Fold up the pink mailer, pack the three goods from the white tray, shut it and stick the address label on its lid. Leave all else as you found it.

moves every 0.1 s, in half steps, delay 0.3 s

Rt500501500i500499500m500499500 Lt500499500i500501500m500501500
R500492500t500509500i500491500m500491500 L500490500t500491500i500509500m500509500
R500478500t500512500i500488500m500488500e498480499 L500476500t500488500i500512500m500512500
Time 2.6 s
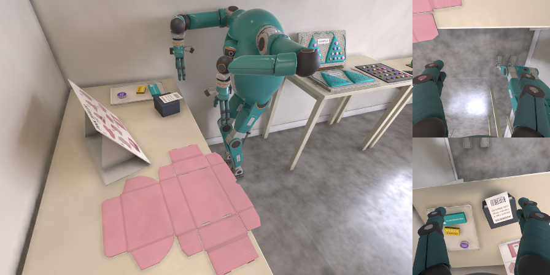C541 R468627532500600500527500404126t500425646i512574647m488574647e468581605 L524643457499600500473500596126t500575645i512426647m488426647e593570433

R500476500t500511500i500489500m500489500e498474501 L500478500t500489500i500511500m500511500
R500488500t500508499i500490499m500490499 L500490500t500492500i500511500m500511500
R500498500t500507500i500489500m500489500 Lt500493500i500511500m500511500
Rt500506500i500489500m500489500 Lt500494500i500511500m500511500
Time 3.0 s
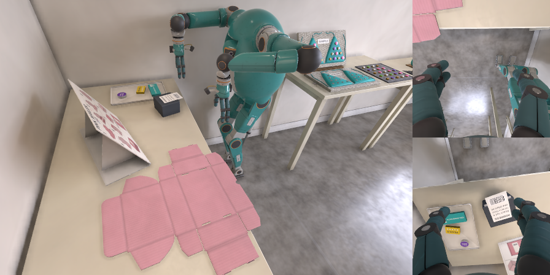C541 R468624532500600500527500404112t500435646i512564647m488564647e468579605 L523639457499600499473500596112t500565646i512436647m488436647e593567433

Rt500506500i500488500m500488500 Lt500494500i500511500m500511500
Rt500507500i500489500m500489500 Lt500494500i500511500m500511500
Rt500508500i500489500m500489500 Lt500493500i500511500m500511500
Rt500508500i500488500m500488500 Lt500492500i500511500m500511500
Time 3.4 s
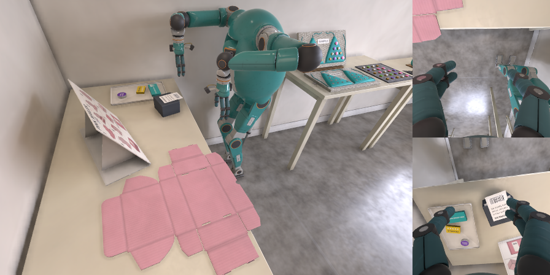C541 R468624532500600500527500404091t500443646i512551647m488551647e467578605 L523639457499600500473500596091t500557646i512449647m488449647e593565433

Rt500509500i500488500m500488500 Lt500491500i500512500m500512500
R500492500499500502500t500509500i500488500m500488500e507508498 L500492500t500491500i500512500m500512500e504500501
R500478500t500509500i500488500m500488500e516514495 L500482500499500502500t500491500i500512500m500512500e508504500
R500474500t500510500i500487500m500487500e526516491 L500478500t500491500i500513500m500513500e509514499
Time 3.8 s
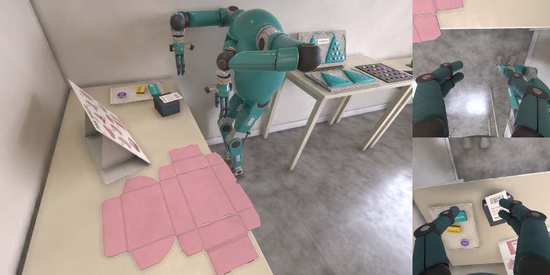C541 R468624532500600500527500404069t500452646i512538647m488538647e467578605 L524639457499600500473500596070t500549646i512461647m488461647e593565433

R500494500t500512500i500494500m500494500e524528491 L502492501t500489500i500506500m500506500e502520499
R500510500501500498500t500512500i500495500m500495500e513528491 L500504500501500498500t500488500i500506500m500506500e496516499
Rt500513500 Lt500487500
R498500499t500504499i500495499m500495499 Lt500497499i500502499m500502499
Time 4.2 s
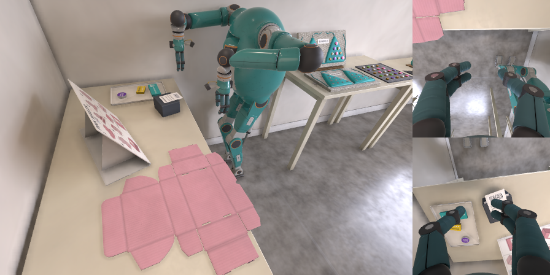C541 R468619532499600500527500404043t500463646i512524647m488524647e470580604 L523635457498600499473500596045t500538646i512476647m488476647e594566433

Rt500513495i500488496m500488496 Lt500491497i500509498m500509498
Rt500504499i500497499m500497499 Lt500495500i500501500m500501500
Rt500513496i500492497m500492497 Lt500490498i500506499m500506499
Rt500519493i500488496m500488496 Lt500483494i500511496m500511496
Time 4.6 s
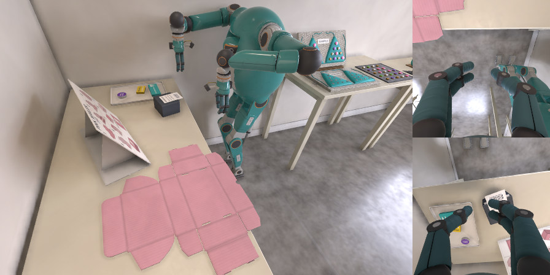C541 R468621532500600500527500404027t500475645i512519647m488519647e472584603 L523636457499600499472500596030t500527646i512479647m488479647e594568433

Rt500523489i500484493m500484493 Lt500476489i500518493m500518493
Rt500517492i500489495m500489495 Lt500480491i500514494m500514494
Rt500508497 Lt500489496
Ri500496498m500496498 Lt500495498i500503498m500503498
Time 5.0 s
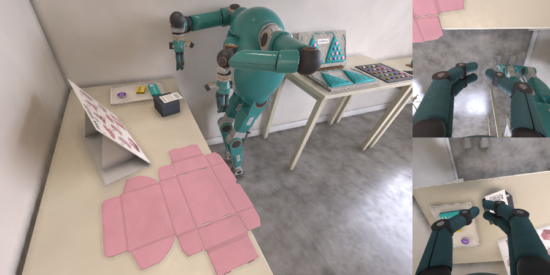C541 R468621532500600500527500404000t500493639i512508643m488508643e472584603 L524636457499600500472500596006t500512642i512489644m488489644e594568433

Rt500481509i500516506m500516506 Lt500519508i500485505m500485505
Rt500481508
hold
hold
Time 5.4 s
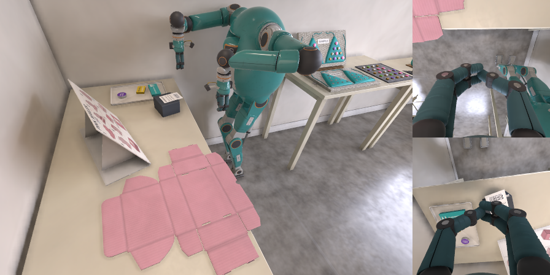C541 R468621532500600500527500404000t500498638i512504641m488504641e472583603 L524636457499600499472500596000t500502638i512495641m488495641e594568433

Ri500502500m500502500
B500502500
Rt500499500 B500504500
B500507501
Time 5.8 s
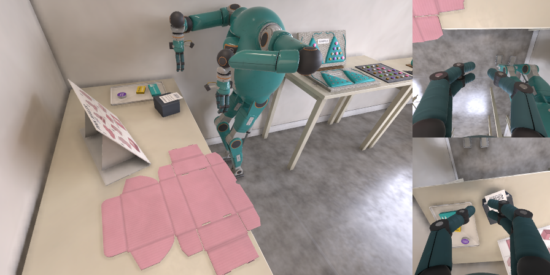C541 R468621532500600500527500404023t500480645i512520647m488520647e472583603 L524636457499600499472500596022t500520645i512481646m488481646e594568433

B501509501
B501511501
B501512501
B501514502
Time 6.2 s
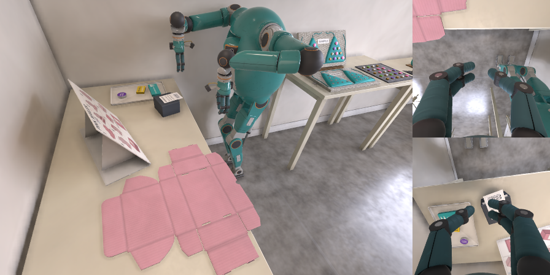C541 R469621530500600500527500404024t500479646i512520647m488520647e473583602 L524636455499600499472500596023t500521645i512481646m488481646e595568431

B501517502
B501519502
B501521502
B501522502
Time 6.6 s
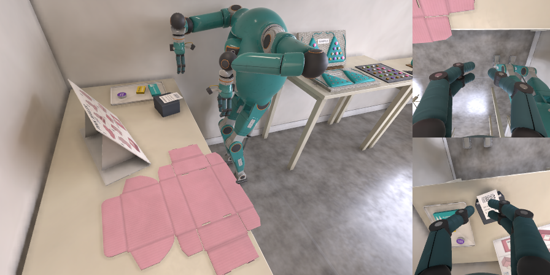C541 R470621524500600500527500404024t500479646i512520646m488520646e473583596 L526636449499600499472500596023t500521645i512481646m488481646e596568426

B501524503
B501525503
B502527503
B502529503
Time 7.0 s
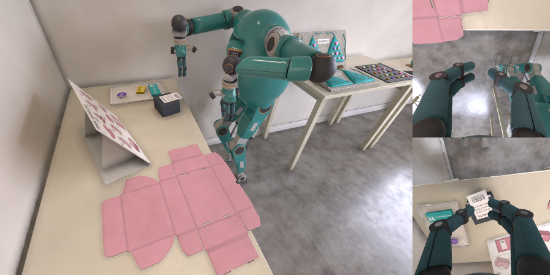C541 R472621514500600500528500404024t500479646i512520647m488520647e475583587 L529636440499600499471500596023t500521645i512481646m488481646e599568418

B502531503
B501532503
B501533504
B502534504
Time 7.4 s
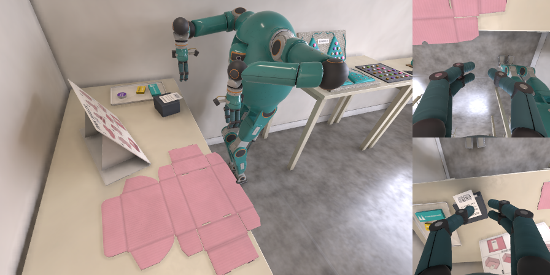C541 R476621501500600500529500404024t500479646i512520647m488520647e478583574 L533636427499600499470500596023t500521645i512481646m488481646e603568406

B502535504
B502537503
B502538504
B502538504
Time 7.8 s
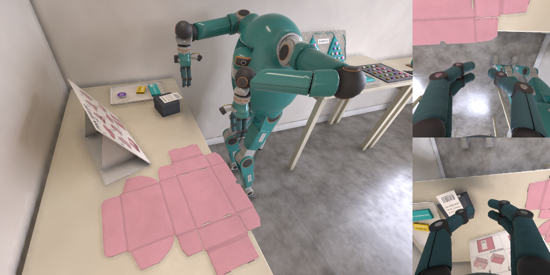C541 R480621486500600500530500405024t500479646i512520647m488520647e481583559 L538636413499600499469500595023t500521645i512481646m488481646e608568393

B502538504
B502539504
B502539504
B502540504
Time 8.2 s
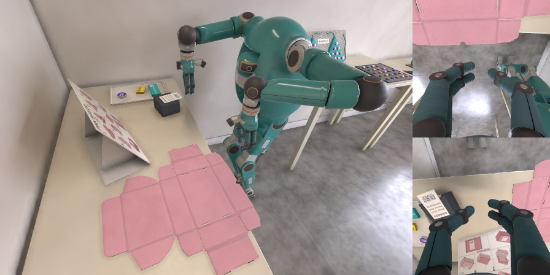C541 R485621468500600500531500405024t500479646i512520647m488520647e485583542 L543636396499600499468500595023t500521645i512481646m488481646e614568377

B503540504
B503540505
B502540505
B502540504
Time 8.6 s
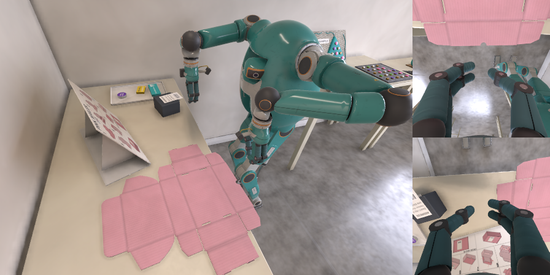C541 R489621453500600500532500405024t500479646i512520647m488520647e489583524 L549636381499600499467500594023t500521645i512481646m488481646e620568361

B502540504
B502540504
B502539504
B502538504
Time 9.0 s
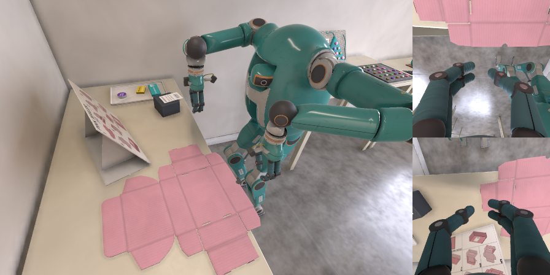C541 R495621432500600500534500406024t500479646i512520647m488520647e494583505 L556636361499600499466500594023t500521645i512481646m488481646e627568344

B502537504
B502537504
B502536504
B502535504
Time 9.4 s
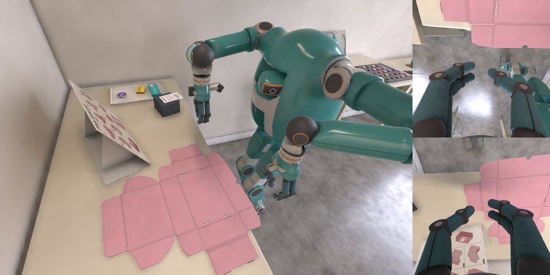C541 R501621414500600500535500406024t500479646i512520647m488520647e498583488 L562636344499600499465500594023t500521645i512481646m488481646e634568328

B502533503
B502532503
B502531503
B501530503
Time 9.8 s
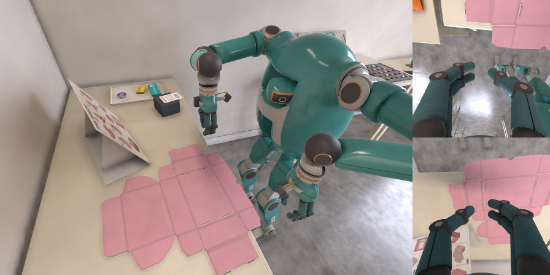C541 R506621400500600500536500407024t500479646i512520647m488520647e503583471 L568636330499600499464500593023t500521645i512481646m488481646e640568313

B501528503
B501526503
B502525503
L499500502 B502523503
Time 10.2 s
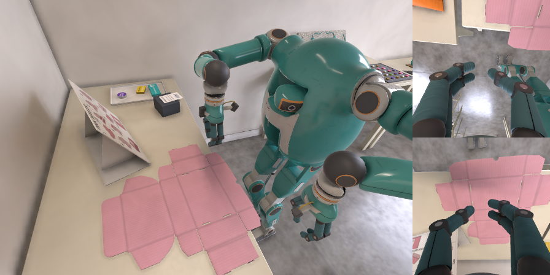C541 R511621384500600500537500407024t500479646i512520647m488520647e507583457 L574636315499600499463500593023t500521645i512481646m488481646e646568300

B501521502
B501519502
B501518502
B501516502
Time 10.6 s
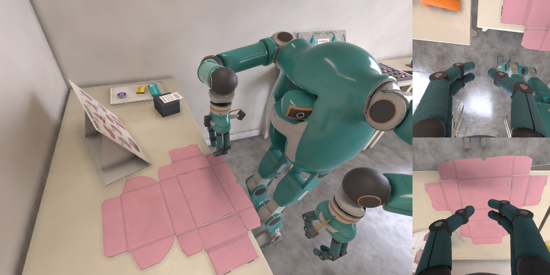C541 R515621373500600500538500407024t500479646i512520647m488520647e510583446 L578636305499600499462500592023t500521645i512481646m488481646e651568290

B501513501
B500511501
B500510501
B500508501
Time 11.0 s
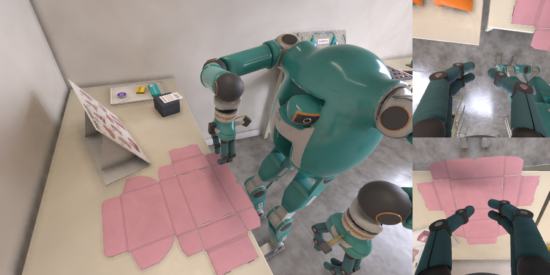C541 R518621366500600500538500408024t500479646i512520647m488520647e513583437 L582636298499600499461500592023t500521645i512481646m488481646e654568283

B501505500
hold
B500501500
hold
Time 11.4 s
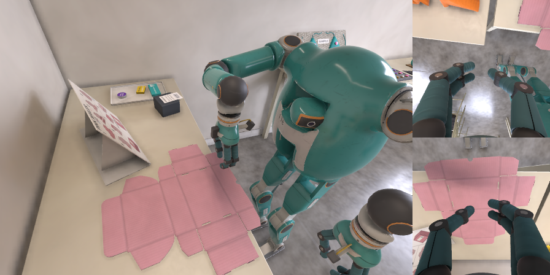C541 R519621362500600500538500408024t500479646i512520647m488520647e514583433 L583636294499600499461500592023t500521645i512481646m488481646e656568279

hold
hold
hold
hold
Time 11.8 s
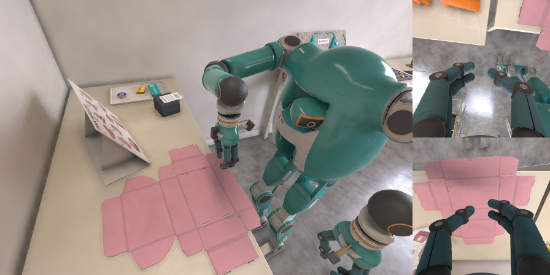C541 R519621362500600500538500408024t500479646i512520647m488520647e515583432 L583636294499600499461500592023t500521645i512481646m488481646e656568278

hold
hold
hold
R498502501500502500500
R496504505499508498500
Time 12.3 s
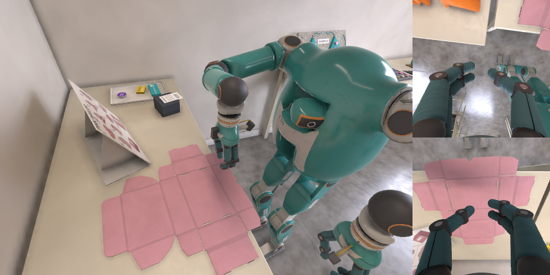C541 R519621362500600500538500408024t500479646i512520647m488520647e515583432 L583636294499600499461500592023t500521645i512481646m488481646e656568278

R493508508497516497500
R490514512495524494500
R486518517494532492500e491512531
R483520520494538492500e488514538
R482522524495544490500e489518543
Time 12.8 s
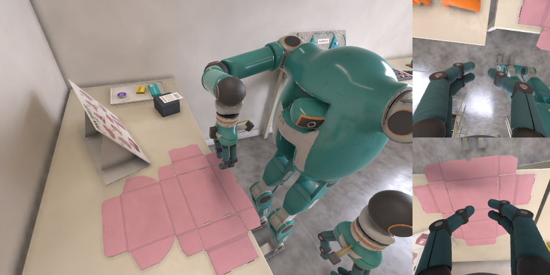C541 R519621362501600499534499406024t500479646i512520647m488520647e514585434 L583636294499600499461500592023t500521645i512481646m488481646e656568278

R481528528493550488500e489526549
R479528533494558486500e491526558
R479534540495562484500e493528563
R481534542495566482500e496528568
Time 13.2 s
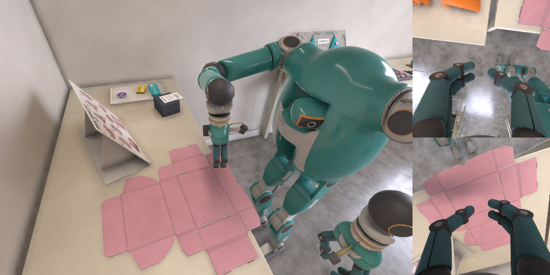C541 R515626367506600494504493400024t500479646i512520647m488520647e512589442 L583636294499600499461500592023t500521645i512481646m488481646e656568278

R482536547496570480500e499528571
R483536549498574479500e504528575
R484536552499576477500e508524578
R487536555499578475500e509522580
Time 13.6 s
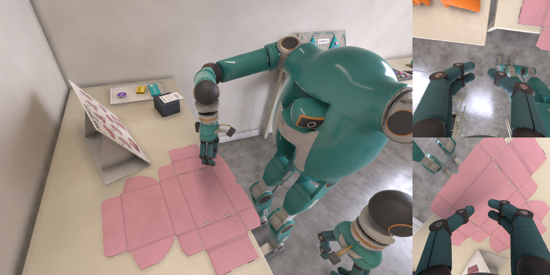C541 R511633375513598485458491410024t500479646i512520647m488520647e510594455 L583636294499600499461500592023t500521645i512481646m488481646e656568278

R488536559502578473500e513520579
R492534560504578472500e518516579
R494530559504576472500e522512578
R499530558504574472500e523510574
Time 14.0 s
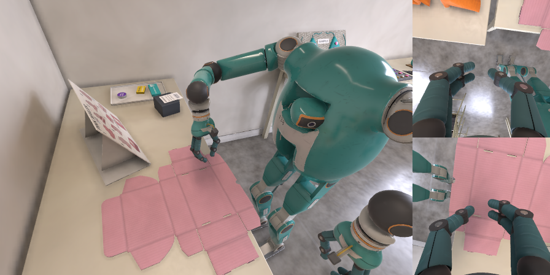C541 R508641386518595474415502448024t500479646i512520647m488520647e512600473 L583636294499600499461500592023t500521645i512481646m488481646e656568278

R501528559507572471500e526504573
R503524557506568473500e528500567
R506522554506566473500e529498563
R509522551508562473500e526496558
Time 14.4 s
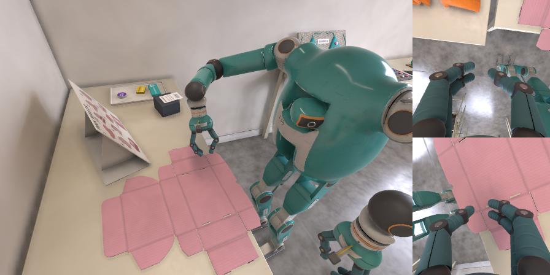C541 R507648399520592466402522503024t500479646i512520647m488520647e516603490 L583636294499600499461500592023t500521645i512481646m488481646e656568278

R509516547507556477500e524492551
R509512540506550479500e524490545
R510510536506544481500e522490538
R509510532505538483500e519490533
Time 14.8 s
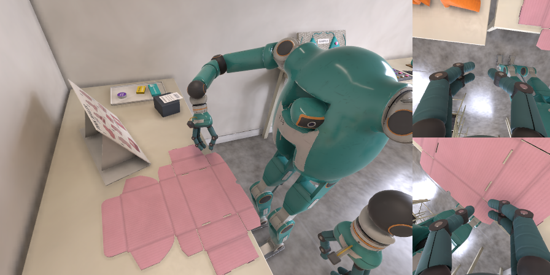C541 R508653411520590461422539550024t500479646i512520647m488520647e522603504 L583636294499600499461500592023t500521645i512481646m488481646e656568278

R508510528505532485500
R506506521504524489500
R506504514503518490500
R503502509502512494500
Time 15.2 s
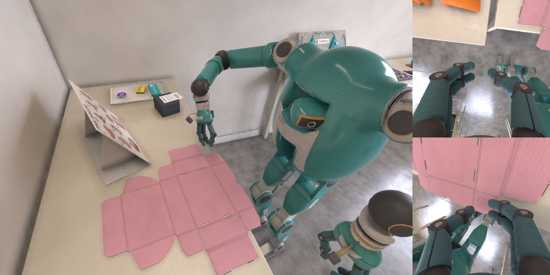C541 R510656419518589458450545574024t500479646i512520647m488520647e527600513 L583636294499600499461500592023t500521645i512481646m488481646e656568278

hold
hold
R500500500500500500500
hold
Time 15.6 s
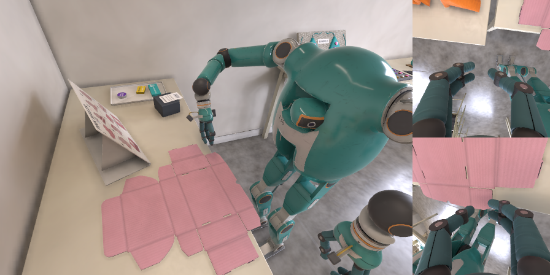C541 R512657423518588457465547581024t500479646i512520647m488520647e530599516 L583636294499600499461500592023t500521645i512481646m488481646e656568278

hold
L499500502
L498502506504498501500
L495504515508494502500
L492506527513490504500
L486506538520486504500e501506498
L483506547525480506500e496504499
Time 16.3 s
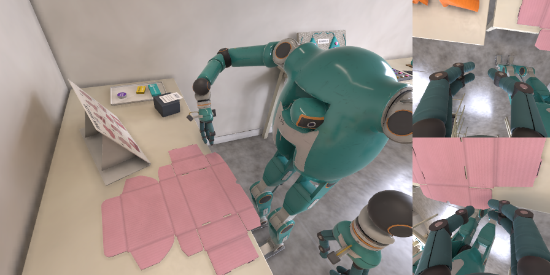C541 R512657423518588457465547581024t500479646i512520647m488520647e530599516 L583636295498600501460498592023t500521645i512481646m488481646e656568278

L478502558532474506500e501508498
L475502568541470504500e494512498
L469490572544464505500e498514499
L465488579550458501500e494520498
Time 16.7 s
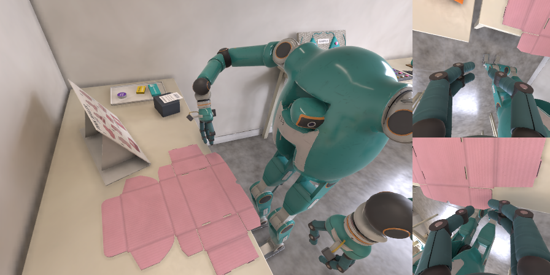C541 R512657423518588457466547581024t500479646i512520647m488520647e530599516 L580638304494598517449482584023t500521645i512481646m488481646e656570278

L458478581555454498500e494520498
L451464577560448495500e496518499
L448460574566444489500e494524498
L441452563570440484500e494522498
